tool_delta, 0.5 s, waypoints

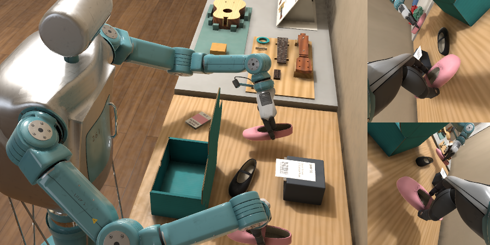R 199 935 729, 28 96 -7, 23 0 97, 28, tips 15 17 124, 15 74 125, 6 45 63. L 281 942 1144, 30 95 -1, -3 2 100, 28, tips 15 -16 124, 15 -74 125, 6 -45 63. Base. Camera 1801, 0 62 78, 100 0 0

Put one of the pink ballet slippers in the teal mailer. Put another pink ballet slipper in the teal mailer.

R521495481500500500485t501517497i503483496m500500500 L531513471489497446485t501483497i503517496m500500500 B500500500
